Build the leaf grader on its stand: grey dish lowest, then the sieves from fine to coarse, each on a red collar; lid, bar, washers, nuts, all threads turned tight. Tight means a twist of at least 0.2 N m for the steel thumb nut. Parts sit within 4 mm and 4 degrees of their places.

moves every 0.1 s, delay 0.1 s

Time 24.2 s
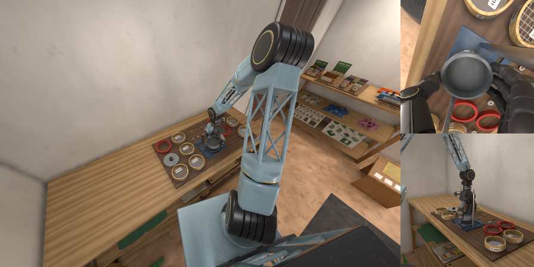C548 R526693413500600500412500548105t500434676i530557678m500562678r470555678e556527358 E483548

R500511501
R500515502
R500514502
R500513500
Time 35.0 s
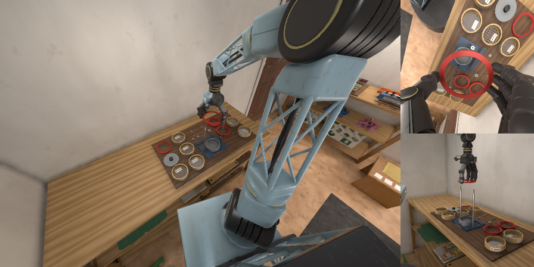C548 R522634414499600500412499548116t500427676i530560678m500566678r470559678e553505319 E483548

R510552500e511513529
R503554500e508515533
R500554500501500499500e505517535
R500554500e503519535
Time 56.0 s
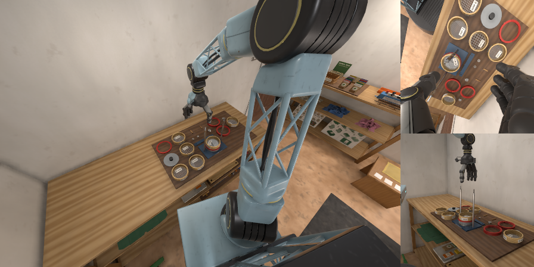C548 R496634414500600500412500548123t500426676i530572678m500572678r470571678e542506324 E483548

R447507501
R447506500
R447506499
R447507500
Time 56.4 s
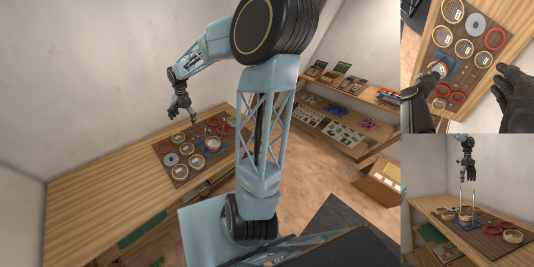C548 R472637414500600500412500548123t500426676i530572678m500572678r470571678e535511333 E483548

R447508501
R447510500
R449514500
R453522500
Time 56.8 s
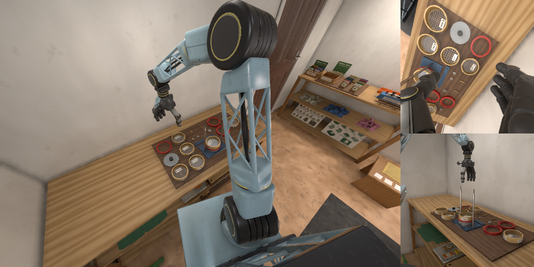C548 R449641414500600500412500548123t500426676i530572678m500572678r470571678e525517342 E483548

R457530500
R465539500
R473545500e478525523
R483549500e482524522
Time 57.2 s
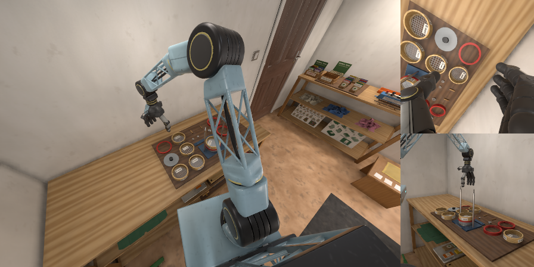C548 R432655413500600500412501548123t500426676i530572678m500572678r470571678e512526352 E483548

R491552500e484523520
R497553499e485523519
R500553500e487523518
R502551501e487523517
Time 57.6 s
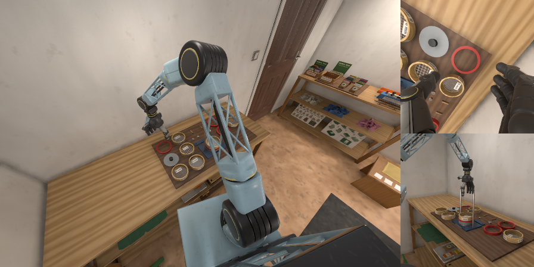C548 R428678413500600500412500548123t500426676i530572678m500572678r470571678e505537361 E483548

R501546500e487522515
R501535499e490517511
R501523499e493512507
R501510500e497506503
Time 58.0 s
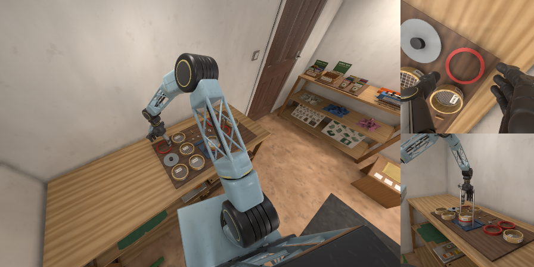C548 R428694413500600500412500548123t500426676i530572678m500572678r470571678e499546367 E483548

hold
hold
R501500500
R501501500t500502500i500498500m500499500r500499500
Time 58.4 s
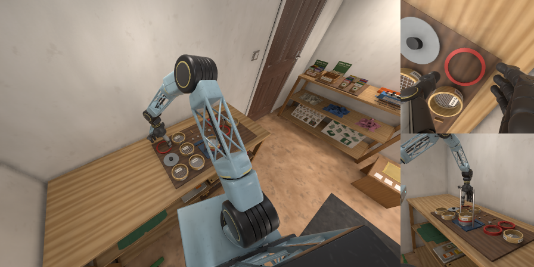C548 R428697413500600500412500548123t500426676i530572678m500572678r470571678e498547368 E483548

R502507500t500506500i500494500m500495500r500496500
R502512499501500501500t500509500i500491500m500492500r500492500
R502515499t500511500i500489500m500489500r500490500
R501514499i500494500m500495500r500496500
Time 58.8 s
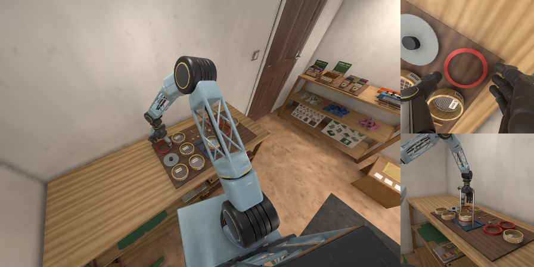C548 R429701413499600501412499548111t500432676i530565678m500566678r470566678e498549369 E483548

R500513500i500496500m500495500r500496500
R500511500t500496500m500499500r500499500
R500507500t500499501i500496500m500496500r500497500
R500504500t500498500i500499500m500498500r500498500
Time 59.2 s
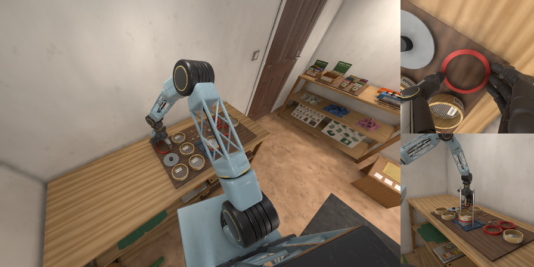C548 R429706413499600501412499548102t500435676i530560678m500561678r470561678e496552371 E483548

R500502500t500504500
Ri500499500m500499500
Rt500507500i500497500m500497500r500498500
Rt500510500i500496500m500495500r500496500
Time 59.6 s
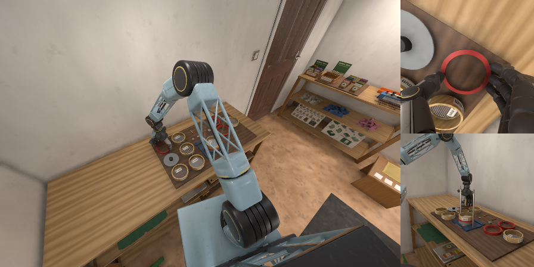C548 R429706413499600501412499548100t500436676i530558678m500559678r470560678e496552371 E483548

Rt500512500i500493500m500494500r500495500
R500502500t500517500i500491500m500491500r500492500
Rt500517499i500490500m500490500r500491500
hold
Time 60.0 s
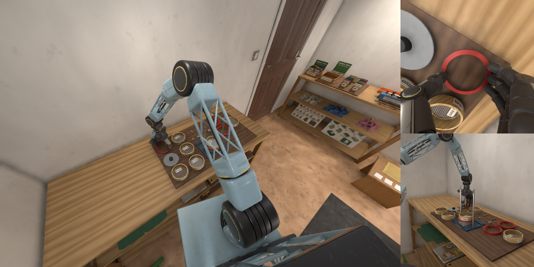C548 R429706413499600501412499548091t500443676i530553678m500557678r470553678e496552371 E483548

hold
hold
R501495500
R501485501
R501470501
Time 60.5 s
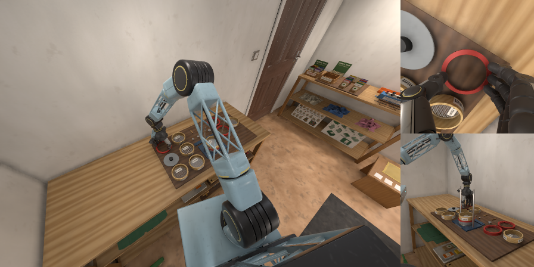C548 R429705413499600501412499548090t500444676i530553678m500557678r470552678e496552370 E483548

R500459500
R500451499
R502447499
R506446500
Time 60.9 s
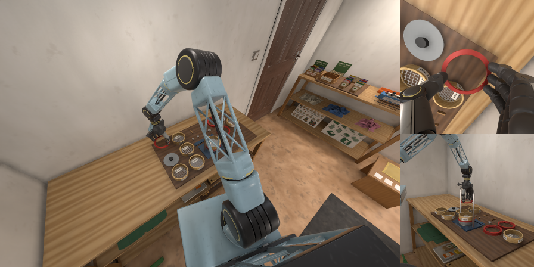C548 R429687413499600501412498548090t500444676i530553678m500557678r470552678e501542365 E483548

R510447500e523474484
R518450500
R526452500
R532457500
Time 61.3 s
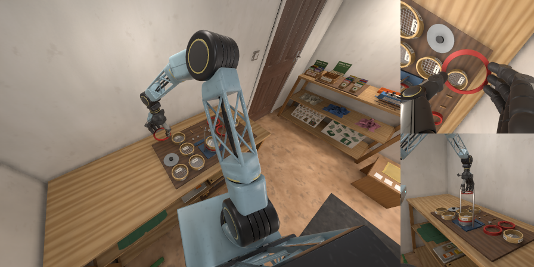C548 R435664413499600502412498548090t500444676i530553678m500557678r470552678e511531357 E483548

R538462501
R544468501
R547472501
R549477500
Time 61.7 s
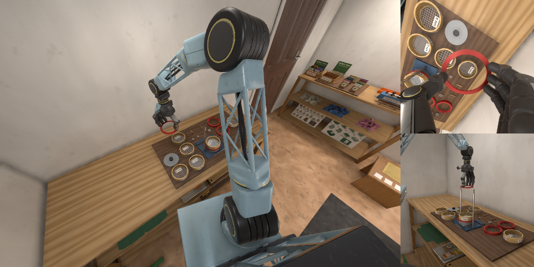C548 R452649413498600502412498548090t500444676i530553678m500557678r470552678e523520346 E483548

R551480500
R551480501499500499500
R551479501
R551480500
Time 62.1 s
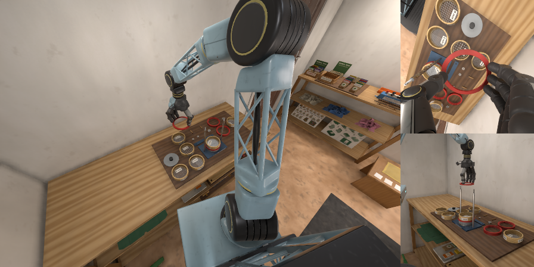C548 R474639414499600501412498548090t500444676i530553678m500557678r470552678e534512335 E483548

R551480500
R551480500499500499500
R551481501
R552486501
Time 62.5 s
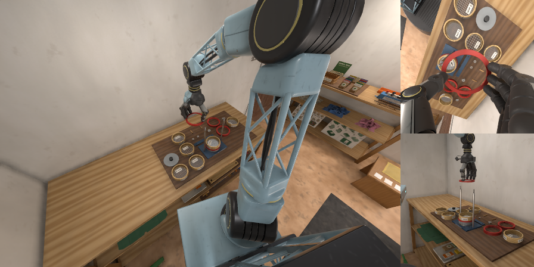C548 R496631414499600501412499548090t500444676i530553678m500557678r470552678e542507324 E483548

R553494500
R549509500
R543524500
R531540501e513508518
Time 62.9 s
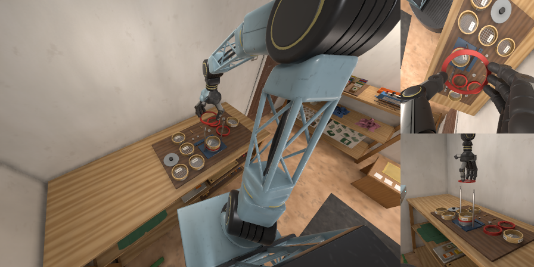C548 R518631414499600501412499548090t500444676i530553678m500557678r470552678e547504318 E483548

R518549501e513511527
R508553500500500499500
R502554499
R499554500
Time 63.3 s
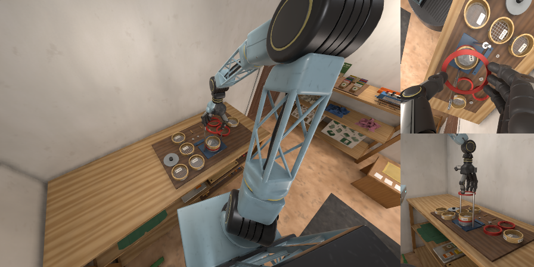C548 R525652414500600500412500548090t500444676i530553678m500557678r470552678e552508328 E483548

R500554500
R500552500
R500547500
R499536500
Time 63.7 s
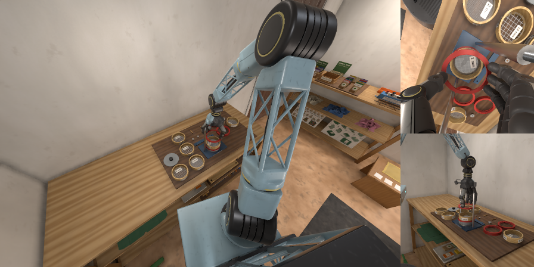C548 R525675414500600500412500548090t500444676i530553678m500557678r470552678e552517343 E483548

R499524499
R500511499
hold
R500500500
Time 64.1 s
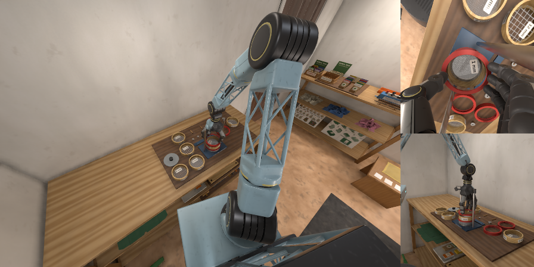C548 R525684414500600500412500548090t500444676i530553678m500557678r470552678e552522351 E483548

hold
hold
R500503499
R501506499
R501508499
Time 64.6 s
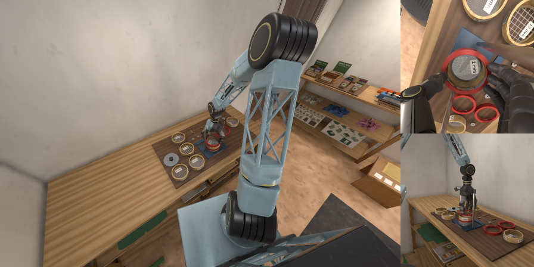C548 R525685414500600500412500548090t500444676i530553678m500557678r470552678e551522352 E483548

R501507499
R501505499
R501503500
hold
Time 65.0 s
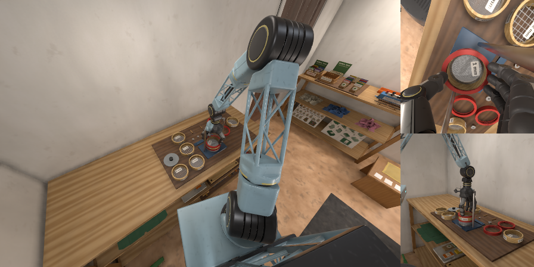C548 R526688414500600500412500548090t500444676i530553678m500557678r470552678e551523354 E483548

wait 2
Rt500512500i500494500m500492500r500498500
Rt500499501i500505501m500502501r500507500
R500499500t500488500i500515500m500512500r500516500
Rt500481500i500517500m500514500r500521500
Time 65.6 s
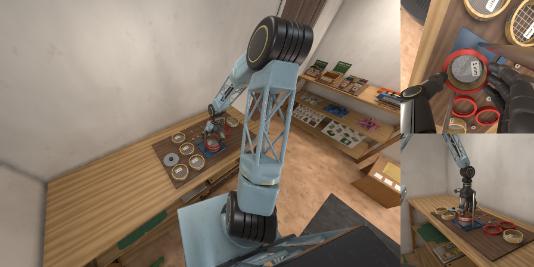C548 R526688414500600500412500548090t500444676i530554678m500558678r470553679e551523354 E483548

Rt500481499i500516499m500514499
R500498500t500488499r500508499
R500489500
R500477500m500501500
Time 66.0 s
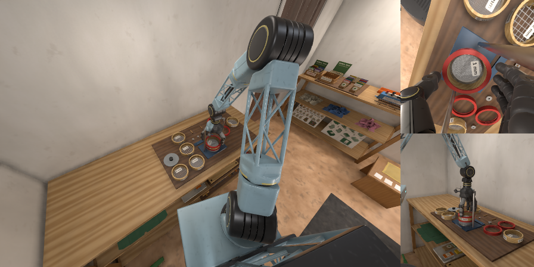C548 R526688414500600500412500548123t500427676i530572678m500572678r470573679e551523353 E483548

R500463499
R500453500
R500448500
R499447500
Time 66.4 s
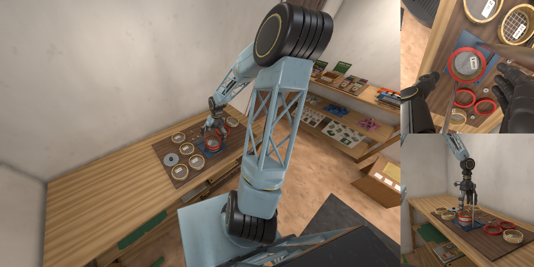C548 R526673414500600501412500548126t500425676i530573678m500574678r470573678e552516343 E483548

R499447499499496500500
R498449497500491500500
R496455495500486500500
R494461492499483500500
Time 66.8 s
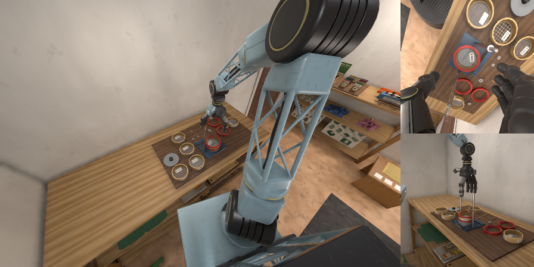C548 R525650413500600501409499542126t500424676i530573678m500574678r470573678e551508327 E483548

R490466489499482500500
R488469485499482500500
R484474480499482500500
R481479477499482500500
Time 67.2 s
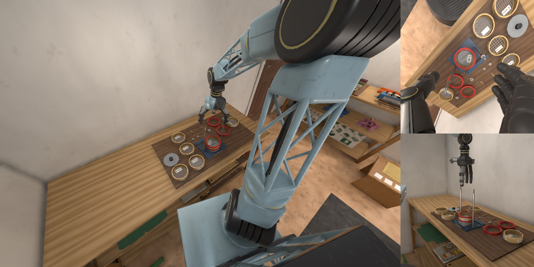C548 R521635408500600501401500517126t500424676i530573678m500574678r470573678e549503314 E483548

R479485475499482500500
R478491473500482500500
R476497472500482500500
R476500472499482500500
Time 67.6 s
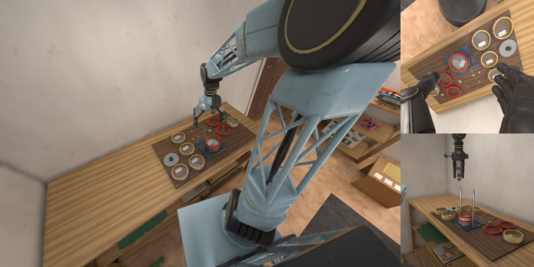C548 R513628397500600501401500489126t500424676i530573678m500574678r470573678e544500302 E483548

R477506472499482500500
R478512473499482500500
R480518476499481500500
R483523480500482501500
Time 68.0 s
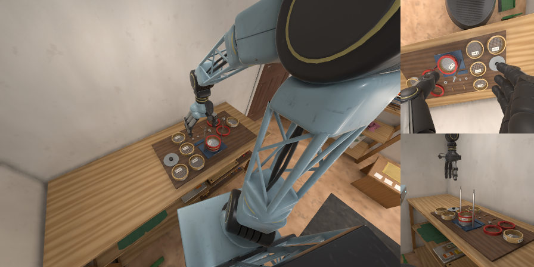C548 R503630385501600500408501462126t500424676i530573678m500574678r470573678e540499295 E483548

R487529484500482501500
R490532487500482500500
R492535492499482500500e508505529
R495536495499482501500e510507534
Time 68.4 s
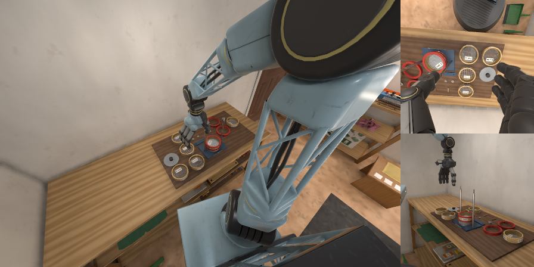C548 R497642378501600500422501438126t500424676i530573678m500574678r470573678e541500300 E483548

R498537497500482501500e510509536
R499537498501482500500
R499537499500482500500
R500537500500482500500
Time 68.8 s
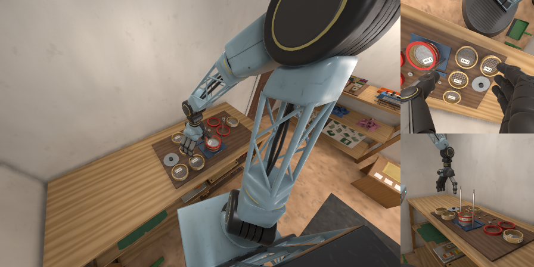C548 R495658376500600500442500419126t500424676i530573678m500574678r470573678e544504316 E483548

R501537501500482501500
R500537500501482501500
R500537500501482500500
R500536500501482500500
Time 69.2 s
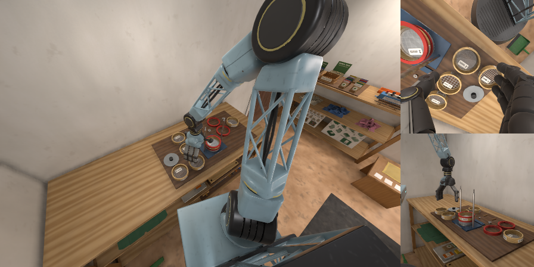C548 R495675376500600500466499406126t500424676i530573678m500574678r470573678e546511333 E483548

R500537500500483500500
R501536499500486500500
R500530500501491500500
R500521500501495500500
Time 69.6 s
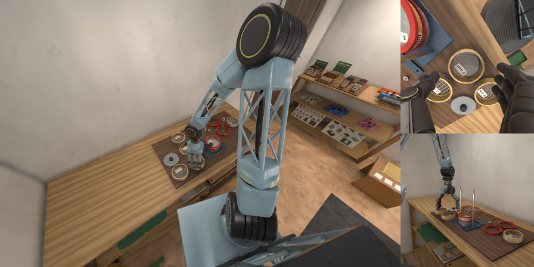C548 R495691376500600499491499400126t500424676i530573678m500574678r470573678e542520349 E483548

R501511499
hold
R500499500
hold
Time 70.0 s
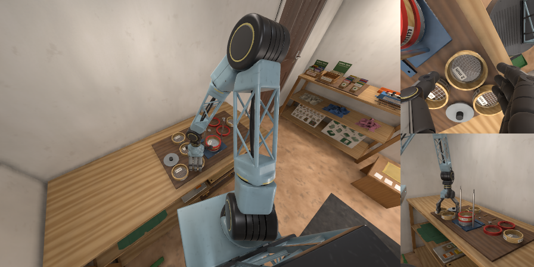C548 R495697376500600500495500400126t500424676i530573678m500574678r470574678e538523353 E483548

hold
hold
R500507500
R500514500
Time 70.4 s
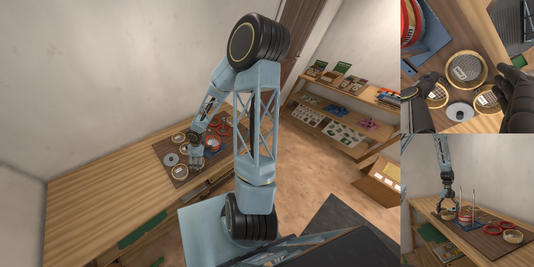C548 R495697376500600500495500400126t500424676i530573678m500574678r470574678e538523353 E483548

R499517501
R500515500
R501512500
R500508500
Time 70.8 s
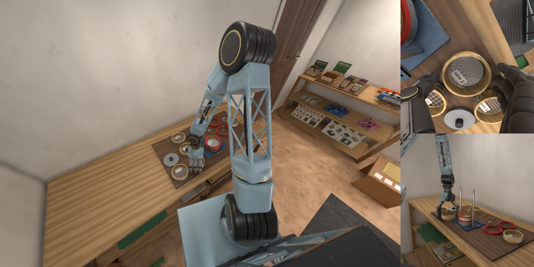C548 R495703376500600500495500400126t500424676i530573678m500574678r470573678e534526358 E483548

R500504500
hold
hold
Rt500503500i500498500m500498500r500498500
Rt500506500i500494500m500494500r500494500
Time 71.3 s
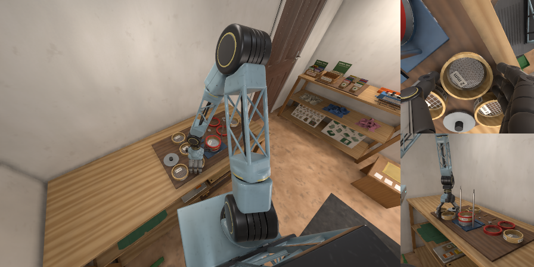C548 R495705376500600500495500400125t500425676i530573678m500573678r470573678e531528359 E483548

Rt500509500i500491500m500491500r500491500
Rt500511500i500489500m500489500r500489500
Ri500489500m500489500r500489500
Rt500506500i500488500m500489500r500489500
Rt500496500i500501500m500499500r500501500
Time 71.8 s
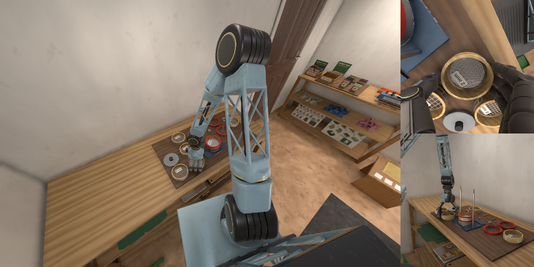C548 R495705376500600500495500400108t500433676i530563678m500564678r470563678e531528359 E483548

Rt500499501i500502501m500498501r500502501
Rt500504502i500502501m500497501r500502501
Rt500505501r500499500
R500499500t500509500i500494500m500491500r500494500
R500492500500501500500
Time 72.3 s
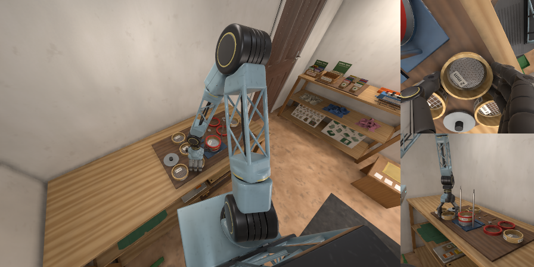C548 R495705376500600500495500400107t500433677i530560679m500563678r470560679e531528359 E483548

R500483500500503500500i500495500m500490500r500495500
R500472499500507500500t500508500i500496500m500489500
R500464499500512500500m500490500
R500460499500515500500
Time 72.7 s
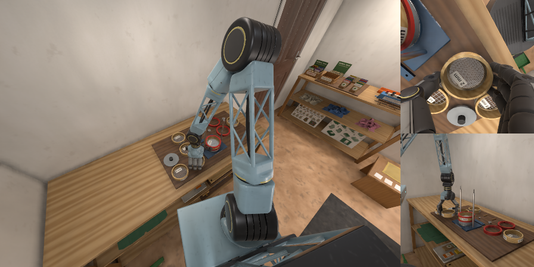C548 R495698376500600500490500401106t500433676i530556679m500562678r470556678e536523354 E483548

R500459500499517500500
R500458500499519500500
R500458500499519500500
R500458500500518500500
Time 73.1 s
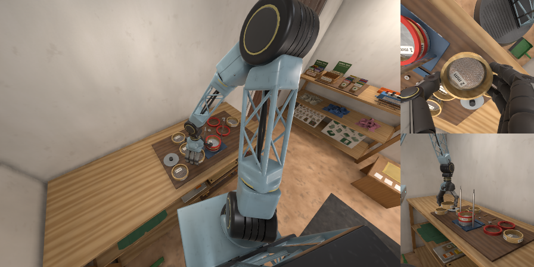C548 R495681376500600500465500406105t500434676i530556679m500562678r470556678e543513338 E483548

R500459501500518500500
R500459501499519500500
R500459501499519500500
R501459502500518500500
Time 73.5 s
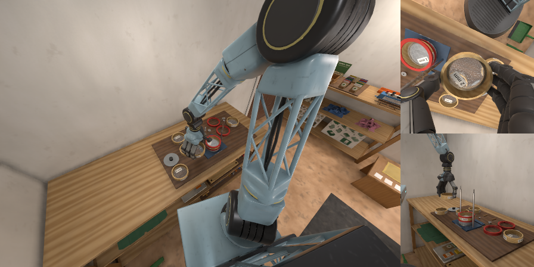C548 R495662376500600500440500420105t500434676i530556679m500562678r470556678e544505320 E483548

R503459504500518500500
R506460507499519500500
R509461511499519500500
R512463515500518500500
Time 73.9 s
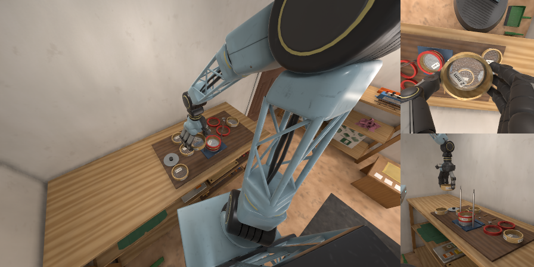C548 R496645378500600500420500440105t500433676i530556679m500562678r470556678e542500302 E483548

R515466518500518500500
R518471522500519500500
R522476526500519500500
R524481528500518500500
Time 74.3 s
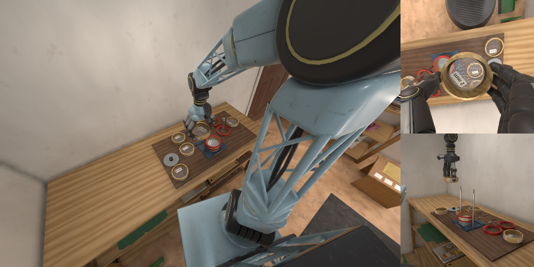C548 R501631384500600500408500461105t500434676i530556679m500562678r470556678e541499295 E483548

R525486530499518499500
R526491531500519499500
R526497532500519499500
R525506530500518500500
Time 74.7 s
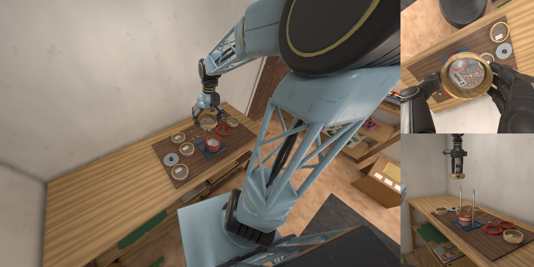C548 R513623398500600500400500492105t500433676i530556679m500562678r470556678e544500301 E483548

R523515528500518500500
R519525523501518499500
R514533516501518499500
R509539511501519500500
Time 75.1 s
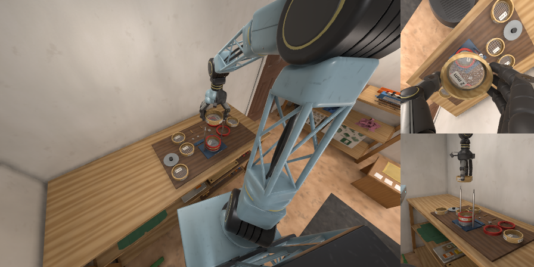C548 R523629410500600499402500520105t500433676i530556679m500562678r470556678e549503313 E483548

R505542507501518500500e508510527
R502547502501514500500
R501552500501509500500
R500554500
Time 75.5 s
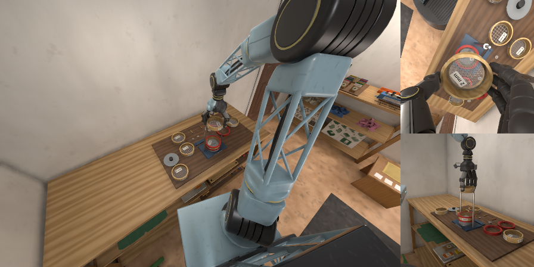C548 R526647414500600499411500545105t500433676i530556679m500562678r470556678e552508326 E483548

R499554499
R500551499501500499500
R499547499
R499536499
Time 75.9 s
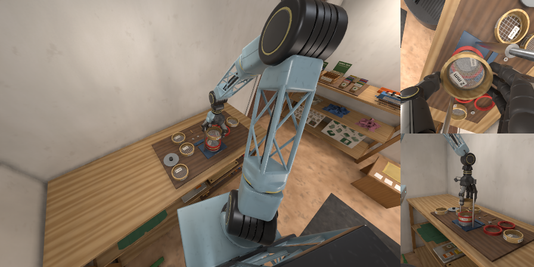C548 R526671414500600500412500548105t500433676i530556679m500562678r470556678e553516342 E483548

R500524499
R500511499
hold
hold
